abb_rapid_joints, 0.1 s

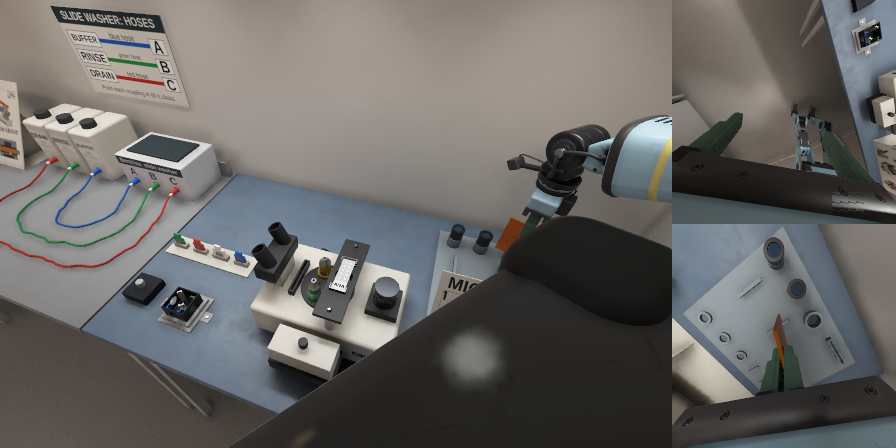R joints 85 98 -92 90 -88 71 -25, 287 -660 164, 0 -1 -100, 29 -96 1, 3. L joints 113 68 -76 121 108 -109 56, 348 326 406, 0 -1 -100, 0 -100 1, 110. Torso joints 503. Base. Head -32 44. Camera 102 -44 652, 61 -38 -69, -53 -85 0
T_ROB_R: MoveAbsJ [84.7,97.6,-92.3,89.5,-88.0,71.4,-25.4], vmax, fine, tool0;
T_ROB_R: g_MoveTo 3.2;
T_ROB_L: MoveAbsJ [113.1,68.0,-75.7,120.5,107.6,-108.9,55.9], vmax, fine, tool0;
T_ROB_L: g_MoveTo 110.0;
Set_torso [503.1];
Set_base [0.0,0.0,0.0];
Set_head [-32.0,44.0];

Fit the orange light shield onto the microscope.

T_ROB_R: MoveAbsJ [84.6,95.4,-88.7,97.8,-90.2,74.9,-6.6], vmax, fine, tool0;
T_ROB_R: g_MoveTo 0.3;
Set_base [-0.2,0.1,0.0];
Set_head [-32.2,44.1];
